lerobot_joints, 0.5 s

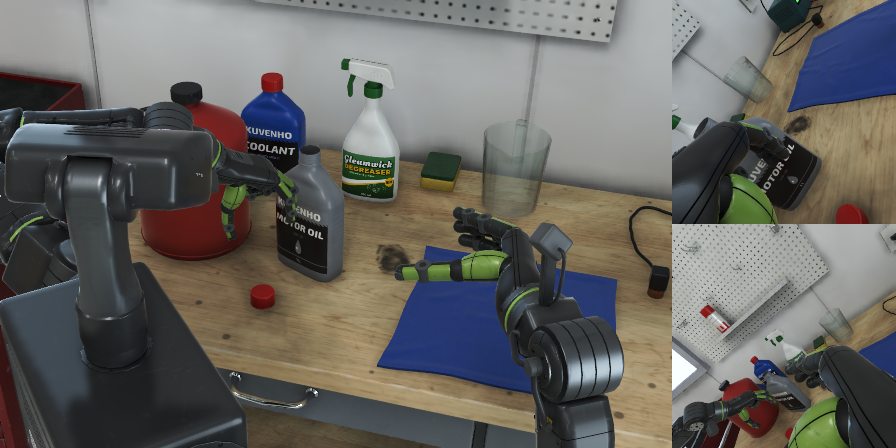R joints 60 29 -5 119 -79 80 -99, 345 -70 1282, -42 89 -18, 90 44 2, 96, tips 15 -12 123, 21 106 124, 4 106 125, -13 107 122, -28 104 102. L joints 62 110 -45 137 83 -58 32, 349 377 1052, 14 8 -99, -99 9 -13, 76, tips 16 -1 124, 23 -92 126, 6 -92 125, -10 -40 66, -21 -39 60. Torso joints 384. Camera -150 -725 1835, 42 73 -55, 87 -49 2
{"right_j1.pos": 60.3, "right_j2.pos": 28.8, "right_j3.pos": -4.5, "right_j4.pos": 119.4, "right_j5.pos": -78.7, "right_j6.pos": 79.6, "right_j7.pos": -98.7, "right_grip.pos": 100, "right_thumb_x.pos": 14.9, "right_thumb_y.pos": -12.0, "right_thumb_z.pos": 123.1, "right_index_x.pos": 21.1, "right_index_y.pos": 105.6, "right_index_z.pos": 124.2, "right_middle_x.pos": 3.9, "right_middle_y.pos": 106.3, "right_middle_z.pos": 125.3, "right_ring_x.pos": -12.6, "right_ring_y.pos": 106.7, "right_ring_z.pos": 121.6, "right_little_x.pos": -28.2, "right_little_y.pos": 104.3, "right_little_z.pos": 102.2, "left_j1.pos": 61.6, "left_j2.pos": 110.1, "left_j3.pos": -44.9, "left_j4.pos": 137.1, "left_j5.pos": 83.4, "left_j6.pos": -58.1, "left_j7.pos": 31.6, "left_grip.pos": 79, "left_thumb_x.pos": 15.5, "left_thumb_y.pos": -0.9, "left_thumb_z.pos": 124.1, "left_index_x.pos": 23.2, "left_index_y.pos": -92.3, "left_index_z.pos": 125.5, "left_middle_x.pos": 6.5, "left_middle_y.pos": -92.0, "left_middle_z.pos": 125.0, "left_ring_x.pos": -9.8, "left_ring_y.pos": -40.4, "left_ring_z.pos": 66.3, "left_little_x.pos": -21.1, "left_little_y.pos": -38.8, "left_little_z.pos": 59.9, "t1.pos": 384.1}

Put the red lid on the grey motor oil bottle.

{"right_j1.pos": 60.3, "right_j2.pos": 28.8, "right_j3.pos": -4.5, "right_j4.pos": 119.4, "right_j5.pos": -78.7, "right_j6.pos": 79.6, "right_j7.pos": -98.8, "right_grip.pos": 100, "right_thumb_x.pos": 14.9, "right_thumb_y.pos": -12.0, "right_thumb_z.pos": 123.1, "right_index_x.pos": 21.1, "right_index_y.pos": 105.6, "right_index_z.pos": 124.2, "right_middle_x.pos": 3.9, "right_middle_y.pos": 106.3, "right_middle_z.pos": 125.3, "right_ring_x.pos": -12.6, "right_ring_y.pos": 106.7, "right_ring_z.pos": 121.6, "right_little_x.pos": -28.2, "right_little_y.pos": 104.3, "right_little_z.pos": 102.2, "left_j1.pos": 55.4, "left_j2.pos": 106.3, "left_j3.pos": -50.3, "left_j4.pos": 135.7, "left_j5.pos": 77.8, "left_j6.pos": -57.3, "left_j7.pos": 39.7, "left_grip.pos": 79, "left_thumb_x.pos": 15.8, "left_thumb_y.pos": -1.0, "left_thumb_z.pos": 124.0, "left_index_x.pos": 23.2, "left_index_y.pos": -92.3, "left_index_z.pos": 125.6, "left_middle_x.pos": 6.5, "left_middle_y.pos": -91.9, "left_middle_z.pos": 125.1, "left_ring_x.pos": -9.8, "left_ring_y.pos": -40.5, "left_ring_z.pos": 66.3, "left_little_x.pos": -20.8, "left_little_y.pos": -38.8, "left_little_z.pos": 60.0, "t1.pos": 384.1}
